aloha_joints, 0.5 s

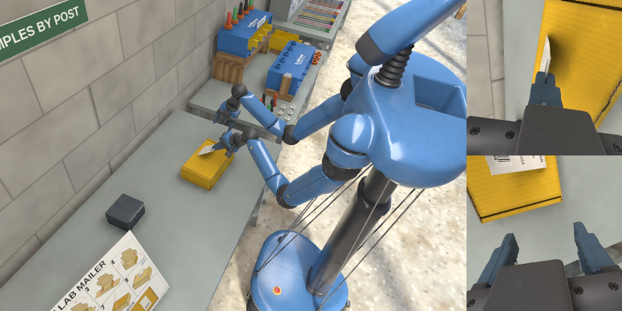R joints 3 26 97 6 -107 -83, 617 -219 185, 27 8 -96, 96 -13 26, 75. L joints -40 17 91 -26 -68 -56, 597 -92 150, 74 -8 -67, -67 7 -74, 0. Torso joints 704. Base. Camera 204 962 1207, 20 -69 -70, -93 -36 9
[-0.691, 0.305, 1.592, -0.461, -1.191, -0.971, 0.00, 0.047, 0.448, 1.702, 0.101, -1.874, -1.453, 0.80, 0.704, 0.000, 0.000, 0.000]

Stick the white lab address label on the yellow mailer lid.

[-0.716, 0.237, 1.532, -0.504, -1.088, -0.882, 0.11, 0.047, 0.448, 1.700, 0.102, -1.873, -1.453, 0.80, 0.704, 0.000, 0.000, 0.000]
